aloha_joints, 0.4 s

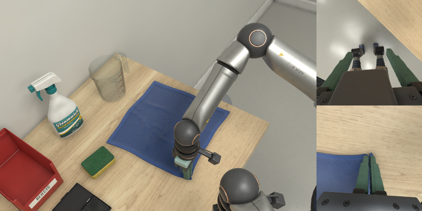R joints -55 141 33 98 -65 56 -102, 459 -279 17, 1 0 -100, 65 76 1, 3. L joints 111 4 -93 81 -69 92 -103, 409 -42 170, 0 0 -100, 0 -100 0, 80. Torso joints 350. Camera 542 201 963, -3 -63 -77, -98 16 -9
[1.944, 0.062, -1.630, 1.408, -1.198, 1.598, -1.802, 1.00, -0.966, 2.455, 0.570, 1.713, -1.129, 0.974, -1.783, 0.04, 0.350]

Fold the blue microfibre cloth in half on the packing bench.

[1.944, 0.062, -1.630, 1.408, -1.198, 1.598, -1.801, 1.00, -0.801, 2.337, 0.531, 1.777, -1.095, 1.122, -1.860, 0.07, 0.351]
